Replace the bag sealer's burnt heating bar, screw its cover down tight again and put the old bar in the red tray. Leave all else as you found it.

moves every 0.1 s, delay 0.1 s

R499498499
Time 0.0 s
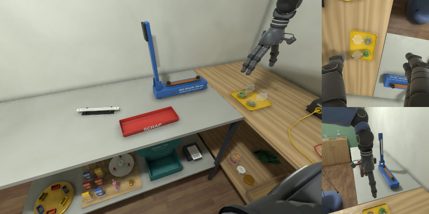C541 R624584424500600499409500458152t500408677i515590678m485590678e647473317

R501498498
R503498496 B500500502
R506498494500501500500 B500500504
R508498493 B500500506
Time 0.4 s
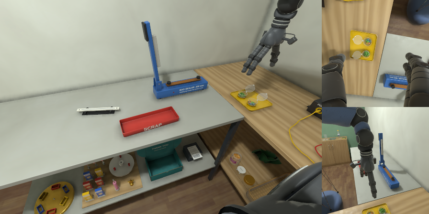C541 R625584423500600499409500458152t500408677i515590678m485590678e648473317

R511498492500502500500 B500500508
R514498490500503500500 B500500511
R517498488 B500500512
R519499486500502499500 B500500514
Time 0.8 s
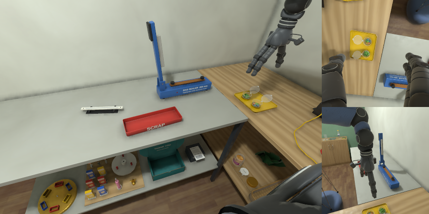C541 R630584420500600499408499461152t500408677i515590678m485590678e650474313

R521498485500503499500 B500500516
R522498484500504500500 B500500517
R524498482500504500500 B500500518
R526499480500504500500 B500500520
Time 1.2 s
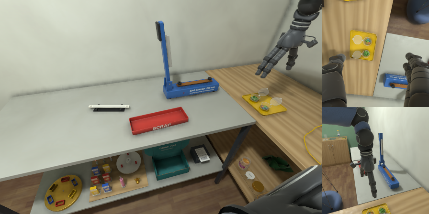C541 R639584415500600499406500465152t500408677i515590678m485590678e655475307

R528498478500504499500 B500500521
R528498477500504499500 B500500522
R529498476500504499500 B500500522
R529498475500505500500 B500500523
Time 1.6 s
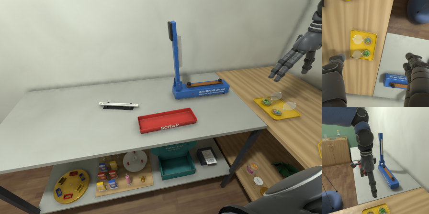C540 R652584405500600500404500471152t500408677i515590678m485590678e661476296

R530498473499505500500 B500500524
R529498473499505500500 B500500524
R529498473500505499500 B500500524
R529498472500505499500 B500500524
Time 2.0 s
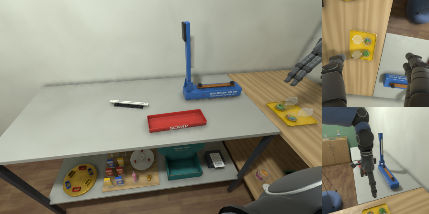C540 R664584395499600499403499478152t500408677i515590678m485590678e663476286

R528498471500504500500 B500500524
R526498472500504500500 B500500524
R525498472500505499500 B500500523
R524499472499505499500 B500500522
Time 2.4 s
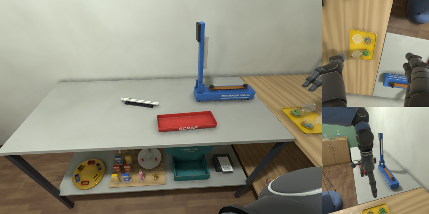C540 R677584382499600500401500485152t500408677i515590678m485590678e666476273

R523499473499504500500 B500500521
R521498474500504500500 B500500520
R519498476500504499500 B500500519
R518498477500503499500 B500500518
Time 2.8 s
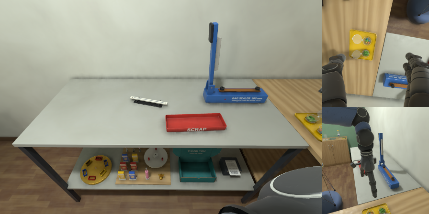C540 R687584371500600500400500492152t500408677i515590678m485590678e667475264

R516498479500503500500 B500500516
R514498481500503500500 B500500515
R512498483500502500500 B500500513
R510499485499502500500 B500500511
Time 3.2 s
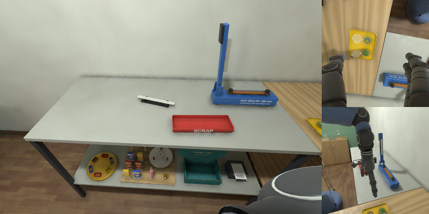C540 R694584364500600500400500496152t500408677i515590678m485590678e666475258

R508499488 B500500509
R505499491500501499500 B500500507
R503498493500501499500 B500500505
R502498495500501500500
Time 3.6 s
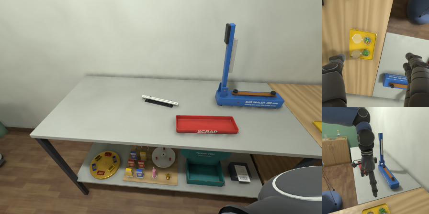C540 R698584358500600500400500498152t500408677i515590678m485590678e666474254

hold
hold
hold
R496500504t500506500i500494500m500494500
R493502510t500512500i500488500m500488500
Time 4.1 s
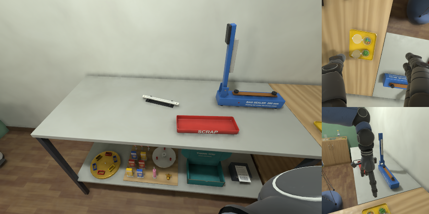C540 R698584358500600499400500499152t500408677i515590678m485590678e666474253

R491504516500501500500t500511500i500489500m500489500
R488505522t500510499i500490499m500490499
R485507527500501500500t500507499i500490499m500490499e497498531
R483508530500501500500t500506500i500489500m500489500e494495535
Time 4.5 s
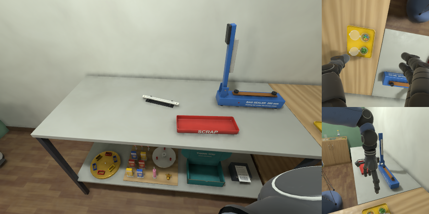C540 R695586364500600499400500500133t500421677i515577678m485577678e667476259

R482508531500501500500t500506500i500488500m500488500e499503534
R482509532501501500500t500507500i500488500m500488500
R483509531501502500500t500508500i500488500m500488500
R483509531t500508500i500488500m500488500
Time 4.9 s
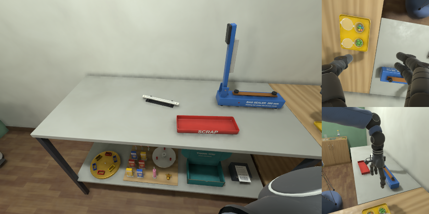C540 R688590378500600499400500501111t500429677i515563678m485563678e666475272

R483508531501501500500t500508500i500489500m500489500
R482508531501501500500t500509500i500495500m500495500
R482509531t500509500i500496500m500496500
R483509532500501500500t500510500
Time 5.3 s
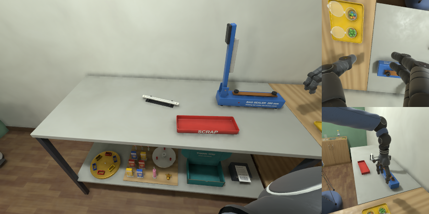C540 R681595392500600499400500503089t500439677i515550678m485550678e666480285

R483508531500502500500t500500501i500497500m500497500
R483508531t500510499i500489499m500489499
R483508530501501500500t500502500i500498500m500498500
R483508530501501500500t500513498i500493499m500493499
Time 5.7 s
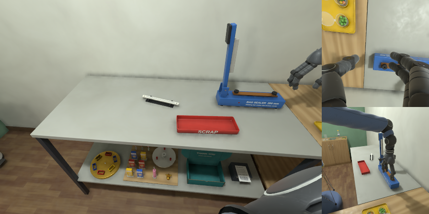C541 R675599404500600498400500505080t500445677i515548678m485548678e665486299

R483508531501501500500t500499500i500505500m500505500
R484508530501502500500t500499500
R486507526i500506501m500506501e488505529
R488505520e484496525
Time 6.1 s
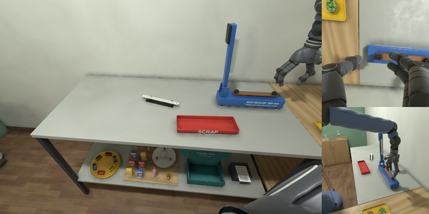C541 R667604420500600498400500508071t500452676i515546678m485546678e662491312

R490502514e487497519
R493501509
R497500504
hold
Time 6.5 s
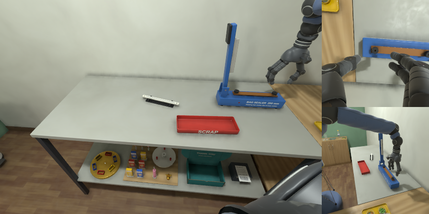C541 R663606427500600499400500508076t500450676i515549678m485549678e657488320

hold
hold
hold
hold
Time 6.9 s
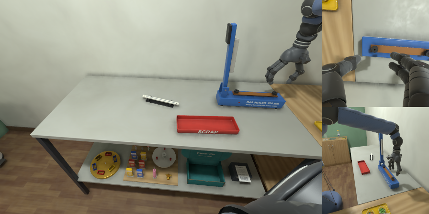C541 R663606427500600499400500508076t500450676i515549678m485549678e657489320

R499497498
R499496498
R499496498
R499497498
hold
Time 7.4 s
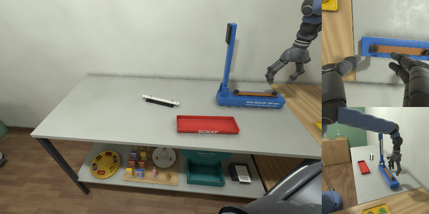C541 R663606427500600499400500508076t500450676i515549678m485549678e657488320

hold
R500500498500507500500t500506500i500494500m500494500
R500502497500515500500t500512500i500488500m500488500
R500505497500524500500t500512500i500488500m500488500
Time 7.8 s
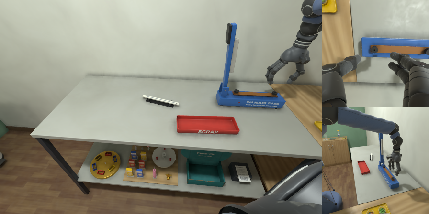C541 R663606427500600499401500515070t500453677i515546678m485546678e657489320

R501508496500532500500t500512500i500488500m500488500e506513503
R501510495500537500500t500512500i500487500m500487500e504510503
R501509496500539499500t500501500i500499500m500499500e507515502
R501510496500540499500t500504499i500496499m500496499e505513503
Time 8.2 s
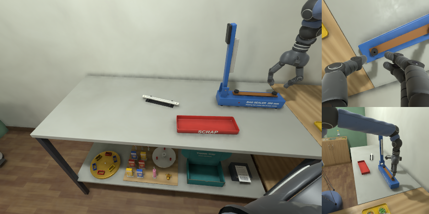C541 R663610426499600499416500554044t500467677i515533678m485533678e660493319

R501510496500540500500t500503500i500496500m500496500e504510502
R501509495500537500500e507515501
R500508495501533500500t500504500i500495500m500495500e506513502
R500508497501526500500e500505504
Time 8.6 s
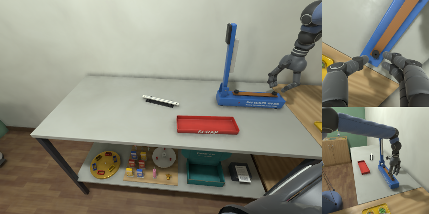C541 R664615425500600499465501594034t500471676i515528678m485528678e663498318

R500506498500518500500t500507498i500495498m500495498e499504505
R500507497500512500500t500501500i500498500m500498500
R500508498500509500500t500504499i500496499m500496499
R500509498500505500500t500502501i500497501m500497501
